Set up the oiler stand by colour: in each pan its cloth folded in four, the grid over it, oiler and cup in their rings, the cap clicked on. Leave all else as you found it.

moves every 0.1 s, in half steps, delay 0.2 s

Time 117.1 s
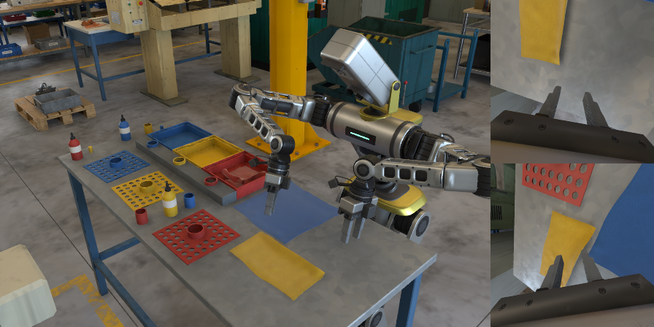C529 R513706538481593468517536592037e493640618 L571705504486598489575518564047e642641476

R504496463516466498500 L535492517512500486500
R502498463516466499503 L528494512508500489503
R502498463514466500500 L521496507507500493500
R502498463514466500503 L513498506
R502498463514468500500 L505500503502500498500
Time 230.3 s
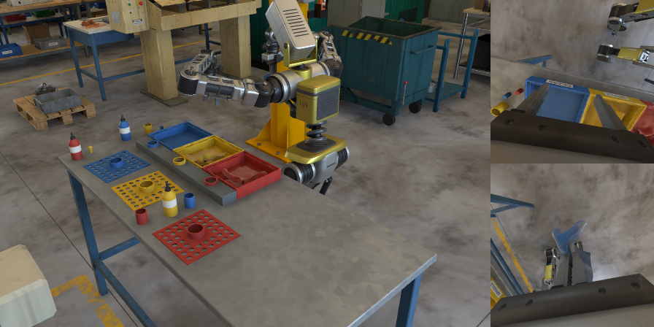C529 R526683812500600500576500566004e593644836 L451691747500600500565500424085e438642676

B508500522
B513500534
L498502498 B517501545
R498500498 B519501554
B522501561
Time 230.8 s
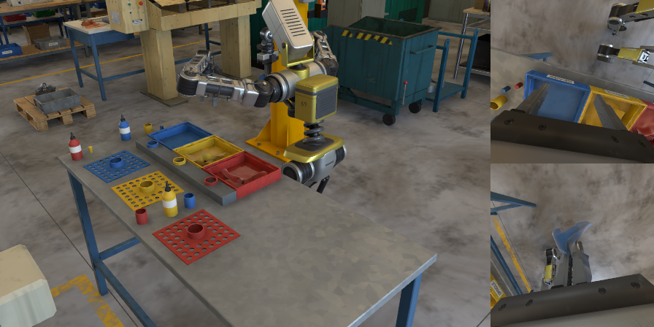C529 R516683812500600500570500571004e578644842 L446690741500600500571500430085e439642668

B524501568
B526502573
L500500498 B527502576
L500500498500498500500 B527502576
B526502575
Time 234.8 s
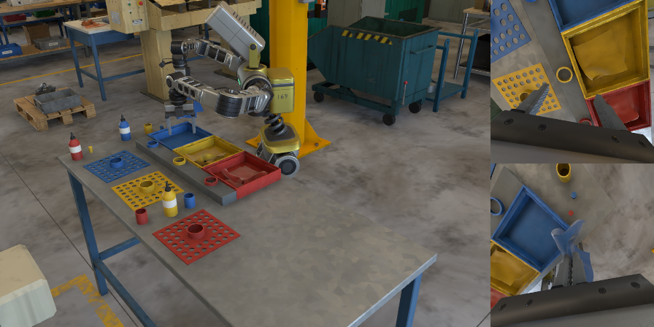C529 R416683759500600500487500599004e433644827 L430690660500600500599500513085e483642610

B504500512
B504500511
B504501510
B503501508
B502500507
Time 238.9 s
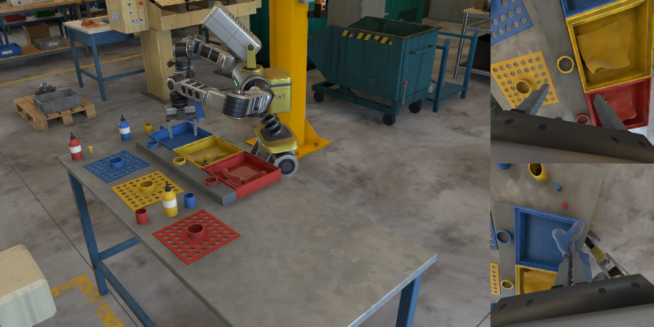C529 R424683751500600500546500589004e426639823 L431690654500600500598500520085e487642608

R522508499500536500500
R522508499500536500500
R520510501500534498500
R516512501500532498500
R512510502500528500500
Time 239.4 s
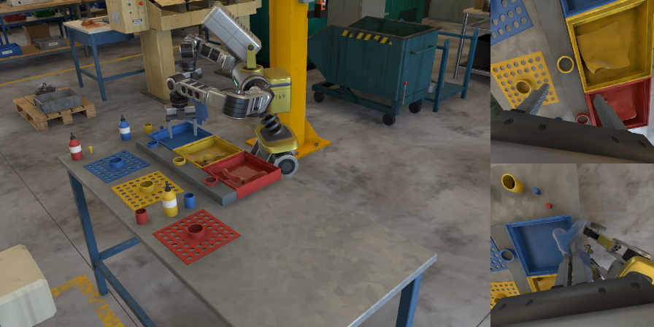C529 R430685751500600500574500568004e427638823 L431690654500600500598500520085e487642608

R510508500500524500500
R508508501500518500500e504492499
R504508501500512500500
R502510500500506500500
R498518498
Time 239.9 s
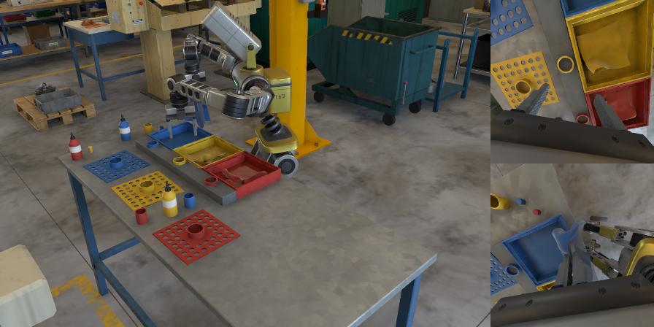C529 R433688751500600500587500549004e427637824 L431690654500600500598500520085e487642608

R495526495
R493532493
R493536491
R490538489
R483536482
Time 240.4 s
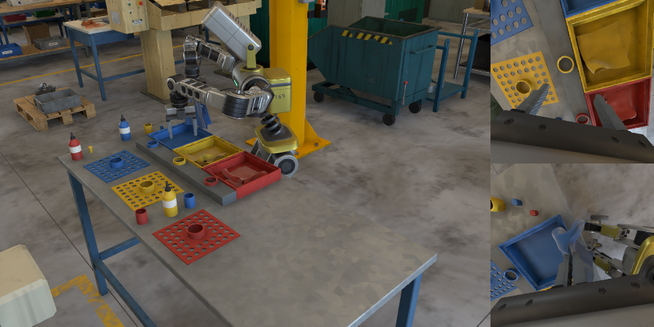C529 R432694750500600500588500548004e425641822 L431690654500600500598500520085e487642608

R478532479
R478526475
R478524473
R476524473
R476526475500500500500
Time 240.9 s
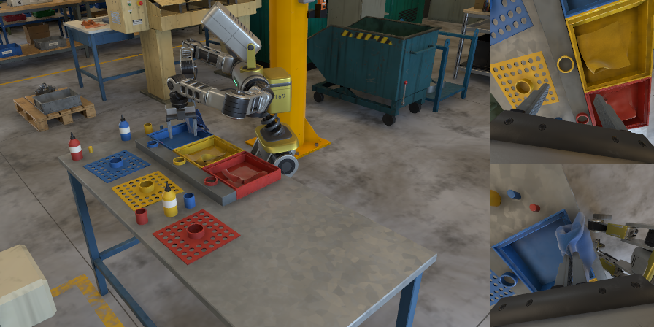C529 R427703745501600500588500548004e421645816 L431690654500600500598500520085e487642608

R476526475502500498500
R476524475505500495500e486502462
R476524473505500495500e486504462
R476524473505500493500
R476526475505500493500
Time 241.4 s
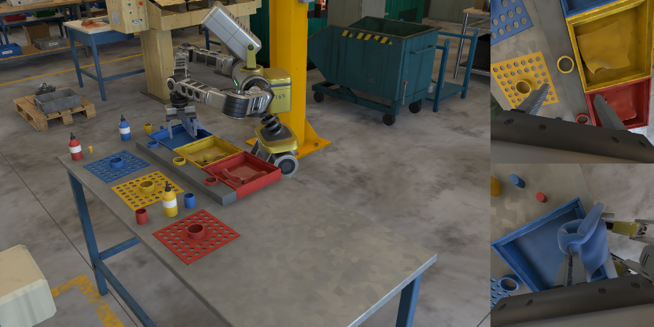C529 R420710738503600503588496548004e417647807 L431690654500600500598500520085e487642608

R476524475505500495500
R476524475505500495500
R476524475505500493500
R476526473505500493500
R476526473505500495500
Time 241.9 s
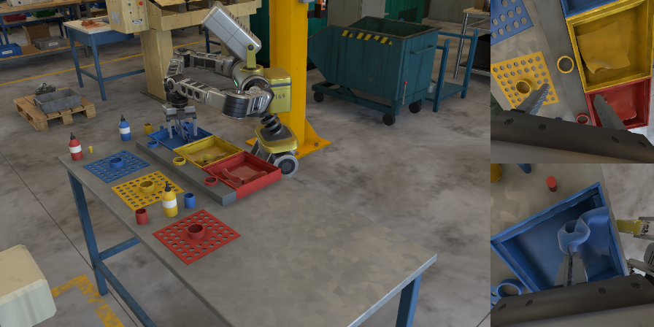C529 R413717731509599508587488547004e414652796 L431690654500600500598500520085e487642608

R476524475505500495500
R476524475505500493500
R476524475505500493500
R478524477505500495500
R483522482504500497500
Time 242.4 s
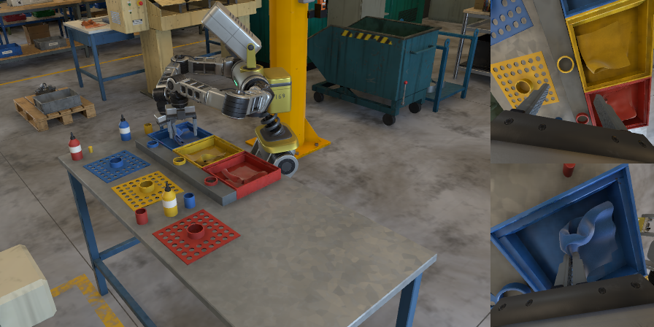C529 R407724724516598513586479546004e412657784 L431690654500600500598500520085e487642608

R486518486504500497500
R488512488502500498500
R493510491
R497506496500500500500
hold
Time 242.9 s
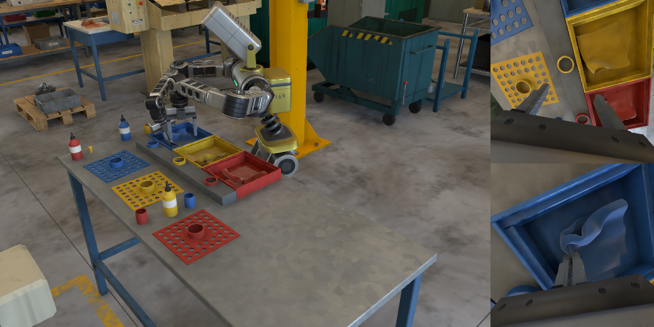C529 R403729719520597517585475546004e413661777 L431690653500600500598500520085e487642608

hold
hold
R500500500500500500512
hold
hold
hold
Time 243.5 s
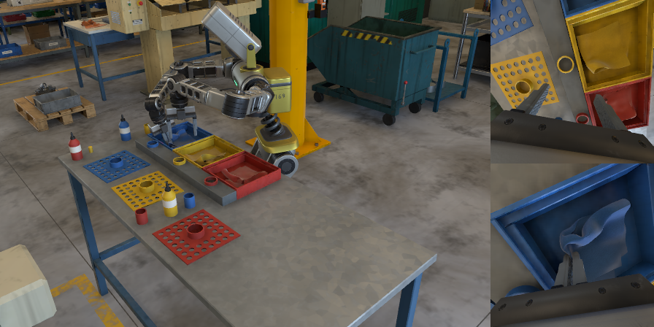C529 R402729719520597517585475546016e413661777 L431690654500600500598500520085e487642608

R497492496
R493478493
R489462492
R489448492
R489436498
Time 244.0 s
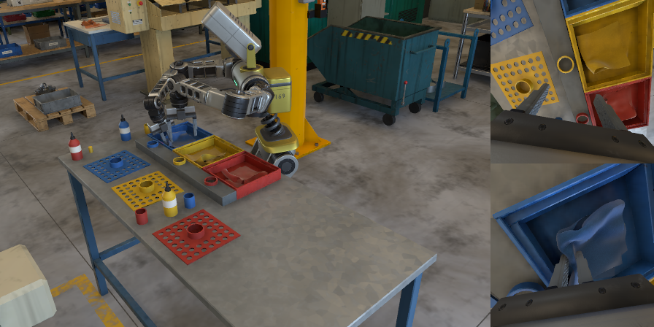C529 R401726718520597517585475546016e413659776 L431690654500600500598500520085e487642608

R489428506
R488426516500502500500
R489428522498506502500
R487434534497508507507
R483444547495510509500
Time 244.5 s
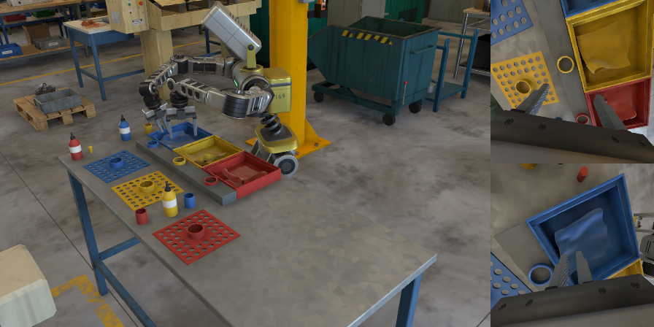C529 R398707719519597516586475545016e413649779 L431690654500600500598500520085e487642608

R481458558495512509516
R478472566495514507500e509478569
R477480570495514507511
R477482572495512509500
R477482572495512509511
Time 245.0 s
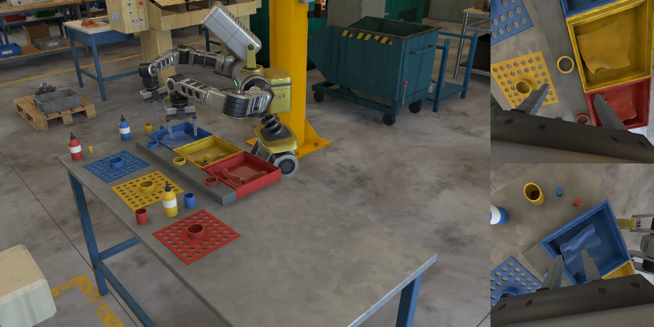C529 R393695734513599510592484536044e415643797 L431690653500600500598500520085e487642608

R475484573495512509500
R477486570495512509509
R478484566495512509500
R481486560495512507507
R484488551497510507500
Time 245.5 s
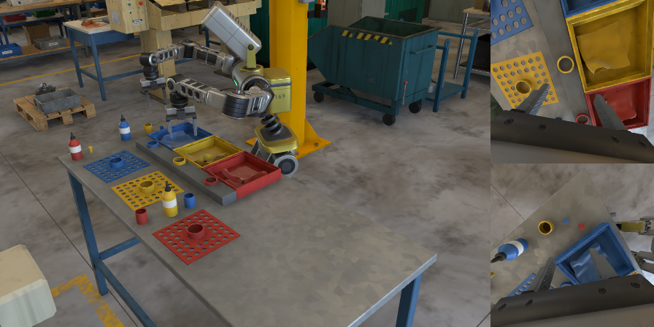C529 R387691754505600503597494525065e421642816 L431690654500600500598500520085e487642608

R486492541499506504503
R491494530499504504500
R495496517498504502500
R497498507
hold
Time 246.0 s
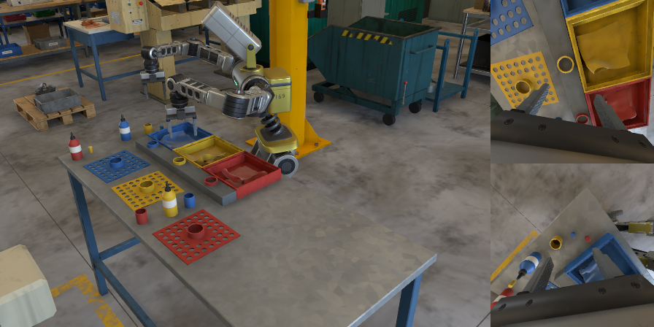C529 R383688766500600500598500519075e425643823 L431690654500600500598500520085e487642608

R500500500
hold
L494502503500496500500
L481504505502490502500
L467508509503484504497
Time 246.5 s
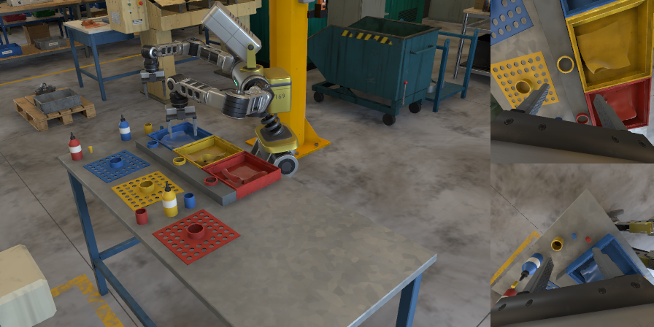C529 R383688766500600500598500518075e425643823 L431691654500600500598500521085e487642608

L455510513503476506500
L444512517505470507500
L438514518507468507500
L436514518505468507500
L436514518506466509500
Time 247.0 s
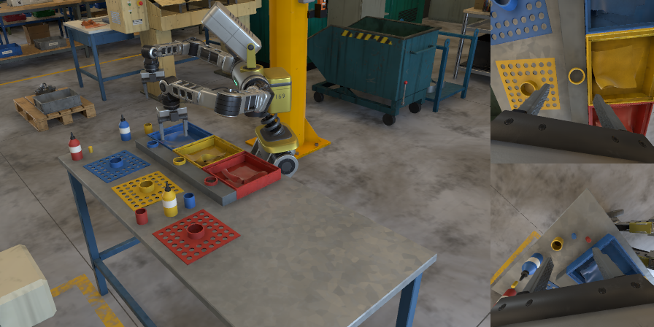C529 R383688766500600500598500518075e425643823 L418693657495600504590503543082e478642612

L436514520506466509496
L436516520506466509500e463496524
L436516518506466509500e464496526
L436514518507466507500
L436514518507466507500
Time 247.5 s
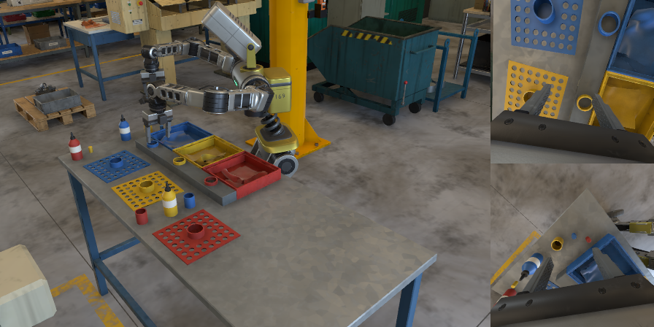C529 R383688766500600500598500518075e425643823 L400698663486599506571506570078e467641618

L434514520506468509500
L436514520506468509497
L436514518506466509500
L436514518505466507500
L436514518505466507500
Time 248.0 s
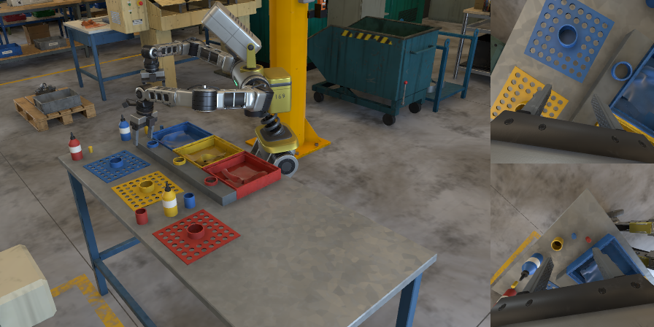C529 R383688766500600500598500518075e425643823 L382702668477597506545505589075e457643627

L436518518506466509500
L438522518506466509500
L442528515506466509500
L445534513506466509500
L449544510505474507500
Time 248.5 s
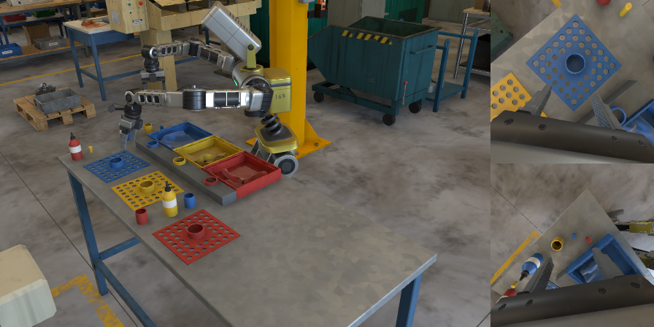C529 R383688766500600500598500518075e425643823 L365707673469595502513502599075e446648639

L457552509503484504500
L464556506
L472556502
L480552499
L484546499500500502500
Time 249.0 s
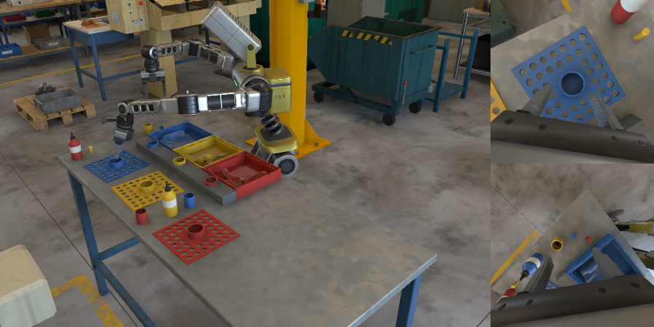C529 R383688766500600500598500518075e425643823 L354721675466594500499500600075e440658651

L486536500
L490524502
L494514501
L498506500
hold
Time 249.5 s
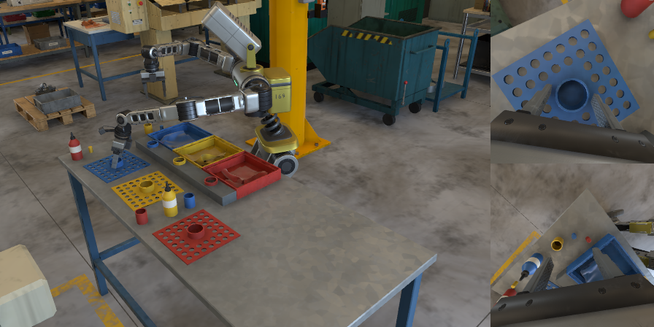C529 R383688766500600500598500518075e425643823 L351730675466594500499500600075e438664656

hold
L500500498
L500500498500500500475
hold
hold
hold
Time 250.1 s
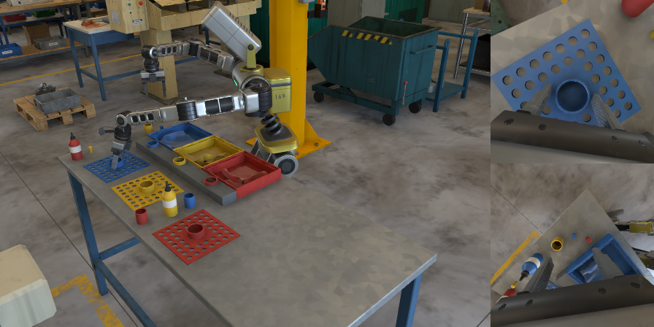C529 R383688766500600500598500518075e425643823 L351730674466594500499500600055e438664656

hold
L500500500500500500492
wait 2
L500484500
L500464502
L498442502
L503430504
L512424510
